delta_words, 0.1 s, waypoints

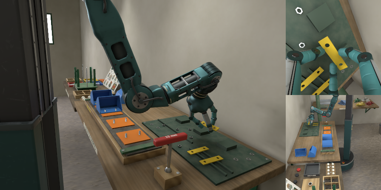R 286 307 705, 45 88 13, 75 -30 -59, 36, tips 0 -29 152, 18 11 153, -24 14 152. Base. Camera 1242, 1 26 97, 100 -4 0

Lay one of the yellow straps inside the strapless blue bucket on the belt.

R left 2 up 4 away 37 tipnear 8 ccw 19 tipright 11 close 15t500502499i496497498m503498499 B500500500
